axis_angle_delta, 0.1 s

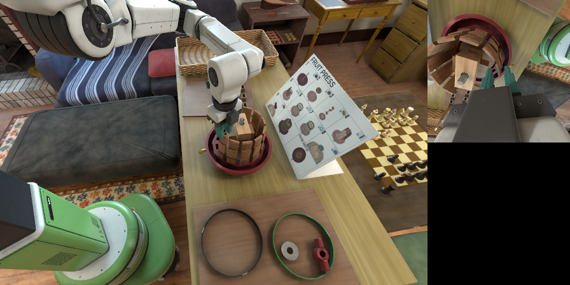R 575 -140 205, 0 0 -100, -100 -7 0, 26. Base. Camera 330 -452 705, 32 48 -82, 82 -57 -1

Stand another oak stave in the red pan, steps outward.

position: 1.8 2.9 2.0; rotation: 0.01 -0.02 -1.00 2.8
base: 0.0 0.0 0.0
